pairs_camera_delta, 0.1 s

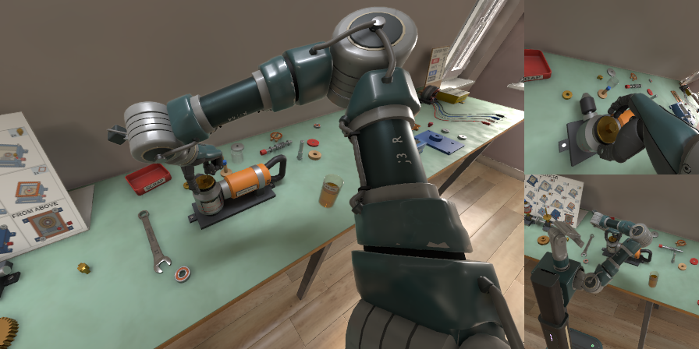R -153 13 497, 0 74 67, 24 -65 72, 60, tips 15 9 124, 24 84 125, 6 84 125, -9 39 65, -21 39 59. Base. Head -30 42. Camera 1337, 0 -74 -67

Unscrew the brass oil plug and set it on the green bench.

position x=+1 y=-1 z=+0 rotation rx=+0.2 ry=+20.4 rz=+17.8 grip=-1 thumb thumb_x=+0 thumb_y=+1 thumb_z=+0 index index_x=+0 index_y=+0 index_z=+0 middle middle_x=+0 middle_y=+0 middle_z=+0 ring ring_x=-1 ring_y=+0 ring_z=+1 little little_x=+0 little_y=+0 little_z=+0 | base forward=+0 left=+0 turn_left=+0.0 | head pan=+0.1 tilt=+0.0
